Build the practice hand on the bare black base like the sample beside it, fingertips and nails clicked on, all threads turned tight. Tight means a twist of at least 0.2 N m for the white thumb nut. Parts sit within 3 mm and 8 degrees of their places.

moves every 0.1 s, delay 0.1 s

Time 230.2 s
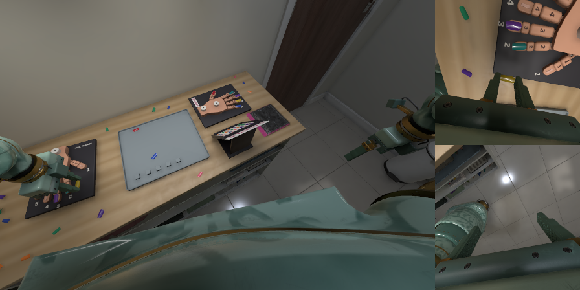C560 R620607299499600499598501519110e632560229 L377622279501600500470500595028e363538213

L444506480500502501500
L455511484500502501500
L471509490
L485504495
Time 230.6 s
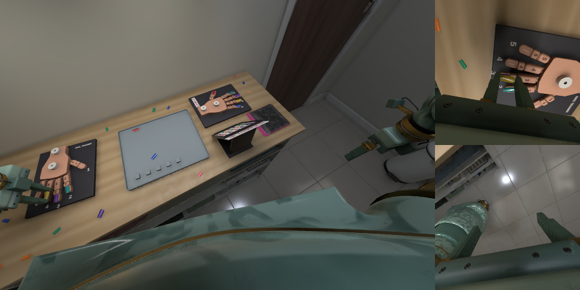C560 R620607299500600499598501519110e632560229 L358625273501600500472500596028e364537208

L495502498
hold
L501501500
hold
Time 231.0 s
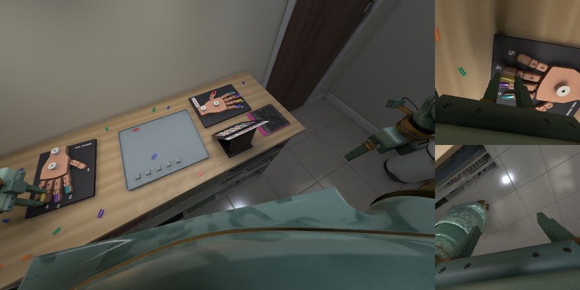C560 R620607299500600499598501519110e632560229 L356626272500600500472500596028e364537208

hold
hold
L496501500500501500500
L492503500500502500500
L494504500
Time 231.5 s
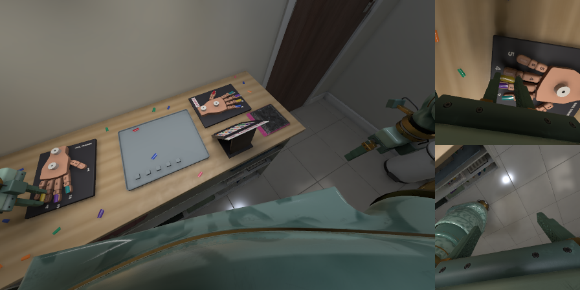C560 R620607299500600499598501519110e632560229 L355626272500600500473500596028e364537208

L498504499
L500504499
L500504500
L500503500
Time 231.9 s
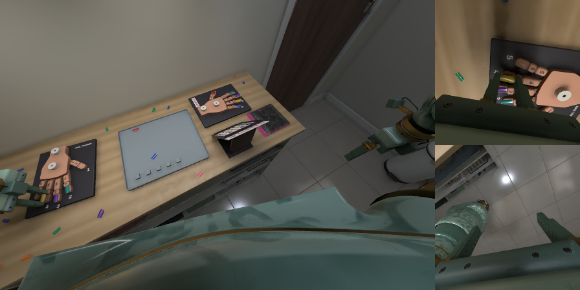C560 R620607299500600499598501519110e632560229 L354628272500600500474500597028e364537209

L500502500
hold
hold
L500500499
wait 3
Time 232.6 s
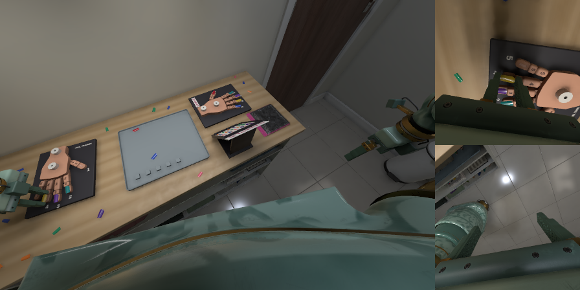C560 R620607299500600499598501519110e632560229 L354629272500600500474500597028e364538209

L500500500500500500503
hold
L500498500
L500496500
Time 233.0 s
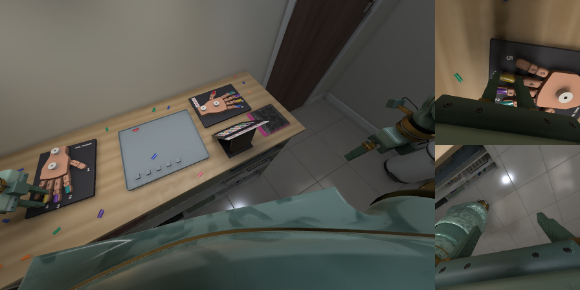C560 R620607299500600499598501519110e632560229 L354629272500600500474500597031e364538209

L500495500
hold
hold
hold
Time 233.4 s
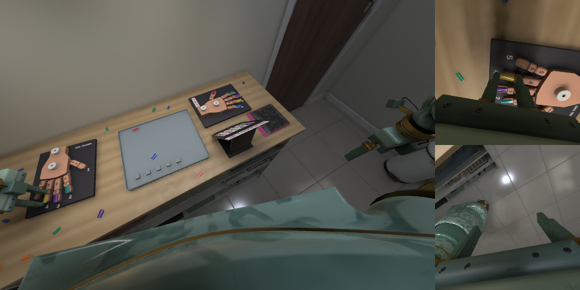C560 R620607299500600499598501519110e632560229 L354628272500600500474500597031e364537209

L500500500500500500469
hold
hold
hold
L501501500
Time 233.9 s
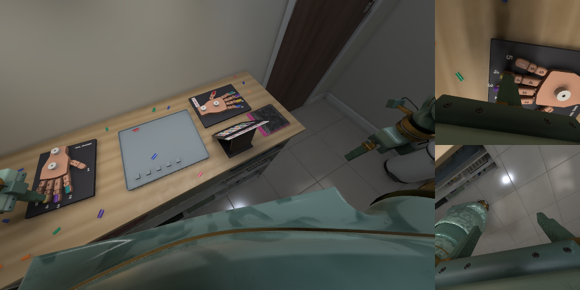C560 R620607299500600499598501519110e632560229 L354628272500600500474500597000e364537209

L501502501
L501503501
L500503500
L500503500
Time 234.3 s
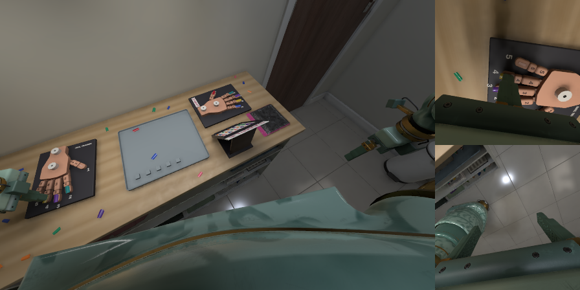C560 R620607299500600499598501519110e632560229 L354629272500600500474500597000e364538210

hold
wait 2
L500503500
L500506500
L500508499
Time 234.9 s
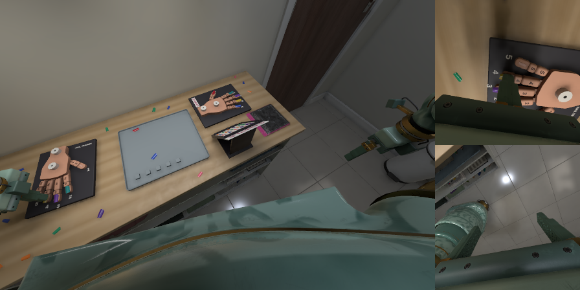C560 R620607299499600499598501519110e632560229 L354629272500600500474500597000e363538210

L500510499
L500512500
L500513500
hold
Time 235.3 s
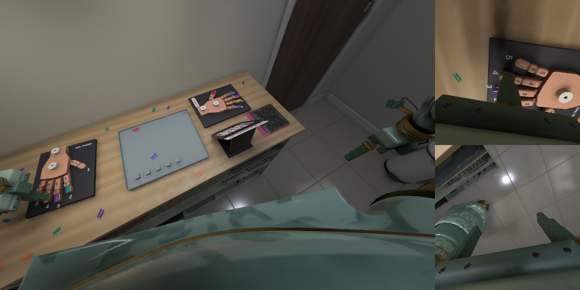C560 R620607299499600499598501519110e631561229 L353630273499600500474499597000e363538211

hold
L500509500
L500505499
L500502500
L500498500
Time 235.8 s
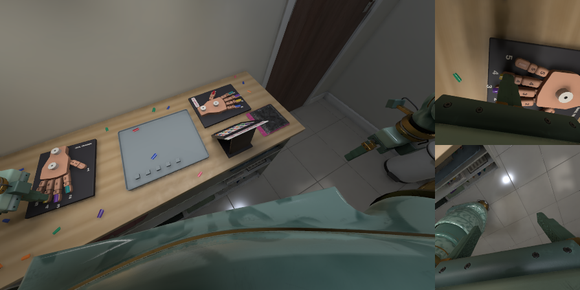C560 R620607299499600499598501519110e632560229 L354629272500600500474500597000e363538210

L501492500
L501486500
L503486501500501500500
L507489504500502500534
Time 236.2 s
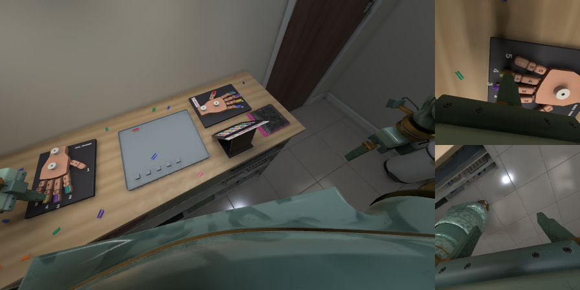C560 R620607299500600499598501519110e632560229 L354626272500600500474500597000e364537208

L519492510500505500500
L533494517500508500500
L545497523500512500500
L554499528500515500500
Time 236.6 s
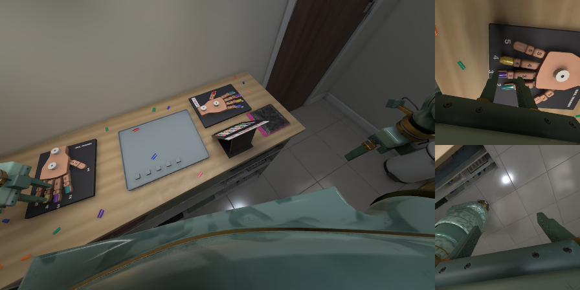C560 R620607299500600499598501519110e632560229 L362623276500600500481500598034e364537210

L558500529500516500500
L559500530500515499500
L560500530500515499500e504509547
L560500530500516500500
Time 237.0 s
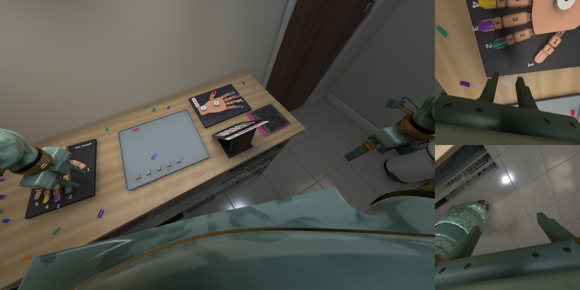C560 R620607299500600499598501519110e632560229 L386622288500600500503500600034e363541224

L559499531500516500500
L559500530500516499500
L558501530500515499500
L557504528500515500500
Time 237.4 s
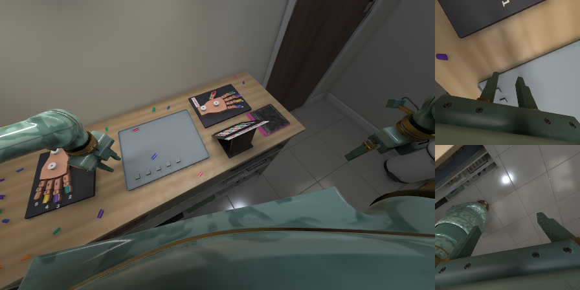C560 R620607299500600499598501519110e632560229 L412622301500600500527500596034e369545247

L550511525501513500500
L540516520501511499500
L524513512501507499500e517508520
L511507506
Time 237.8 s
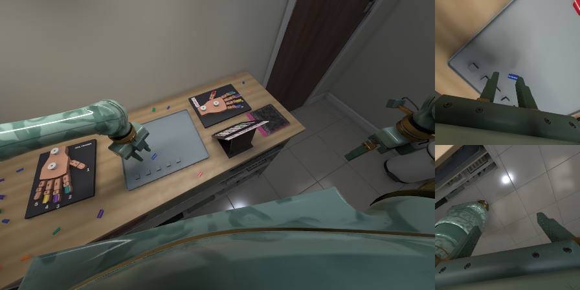C561 R620607299500600499598501519110e632560228 L433626311500600500545501589034e380551266

L504503502500501500500
L501502500
hold
hold
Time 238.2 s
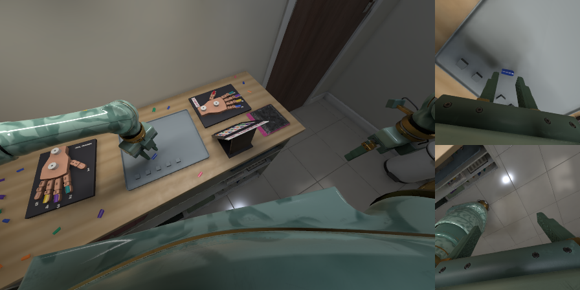C560 R620607299500600499598501519110e632560229 L437629313500600500548500588034e383552269

hold
hold
L500504500500501500500
L499509500
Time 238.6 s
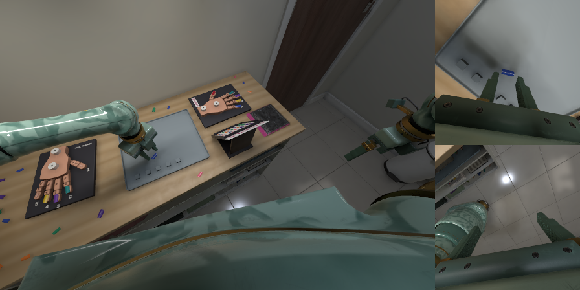C560 R620607299500600499598501519110e632560229 L436629313500600500548500588034e383552269

L499511500500501500500
L500511500501501500500
L500510500
L500508500
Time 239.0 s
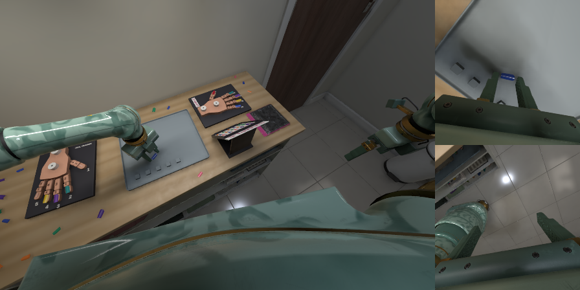C560 R620607299500600499598501519110e632560229 L436634313500600500549500587034e384555268

L500505500
L500503500
L500502500
hold
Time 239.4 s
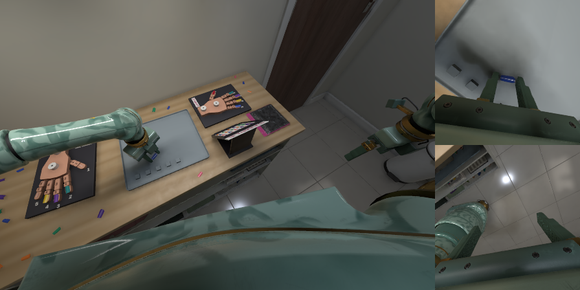C560 R620607299500600499598501519110e632560229 L436635313500600500549500587034e384556269

hold
L500500500
L500498500500500500497
L500498500500500500496
hold
L500499500500500500497
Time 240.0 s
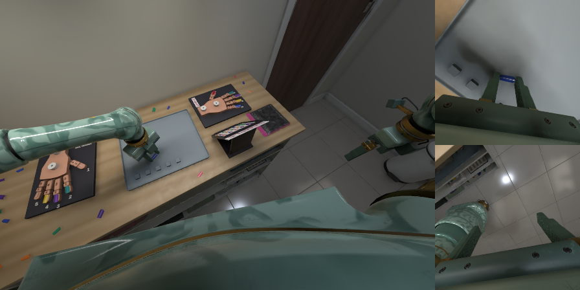C560 R620607299500600499598501519110e632560229 L436635313500600500549500587030e384556268

hold
L500500500500500500497
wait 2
L500497499500500500496
L500488499500500500508
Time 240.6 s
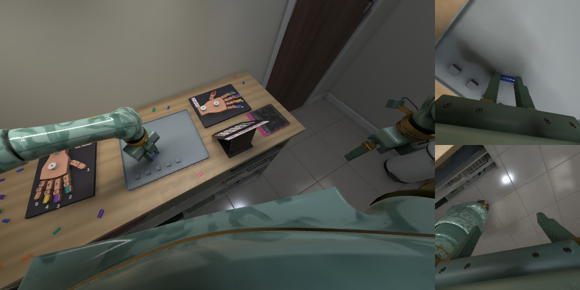C560 R620607299500600499598501519110e632560229 L436635313500600500549500587027e384556269

L499478499
L497476498
L491480496500498500500
L478483490500495500500
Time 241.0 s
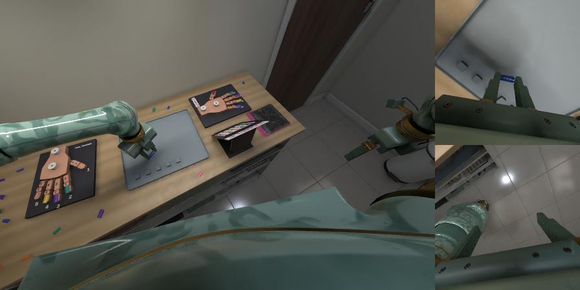C560 R620607299500600499598501519110e632560229 L436628313500600500549500587028e382552268

L463485483500492500500
L449491477499490500500
L441497473499488500500
L438500472500487500500
